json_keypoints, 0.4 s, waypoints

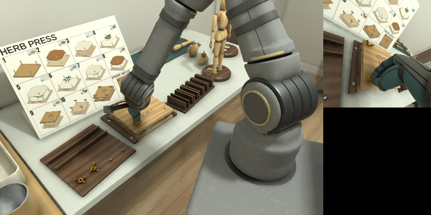R 416 -101 67, 0 0 -100, 48 -88 0, 0, tips 13 36 102, 17 47 104, 3 49 103. Base. Camera 112 434 586, 30 -73 -61, -93 -36 -2
{"arm": {"points": [415.7, -101.0, 186.6, 411.2, -91.8, 66.6, 420.8, -109.4, 66.6], "thumb": [13.1, 35.5, 101.6], "index": [16.9, 47.4, 103.8], "middle": [3.2, 48.8, 103.3]}, "base": [0.0, 0.0, 0.000]}

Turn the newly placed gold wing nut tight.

{"arm": {"points": [416.3, -102.1, 179.3, 412.7, -85.7, 59.4, 420.8, -117.9, 59.3], "thumb": [12.7, 27.1, 103.9], "index": [17.8, 52.2, 105.5], "middle": [3.2, 52.1, 105.7]}, "base": [0.1, 0.0, 0.000]}
